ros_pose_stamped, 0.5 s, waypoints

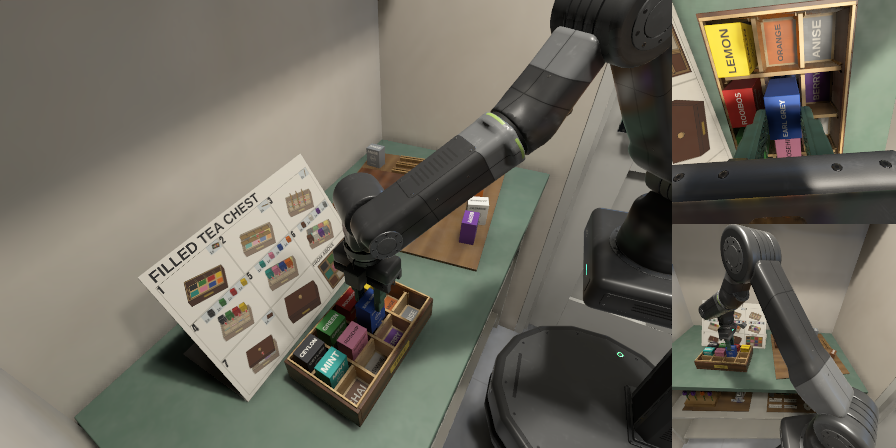R 544 362 111, 0 0 -100, -98 18 0, 33. Base. Camera 348 755 667, 41 -65 -64, -89 -45 -11
pose: {position: {x: 0.5443, y: 0.3623, z: 0.1112}, orientation: {x: -0.641, y: 0.767, z: 0.002, w: 0.001}}
gripper: {position: 0.0330}
base: {forward: 0.0000, left: 0.0000, turn_left: 0.000}

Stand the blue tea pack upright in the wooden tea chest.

pose: {position: {x: 0.5435, y: 0.3620, z: 0.0811}, orientation: {x: -0.641, y: 0.767, z: 0.002, w: 0.002}}
gripper: {position: 0.0232}
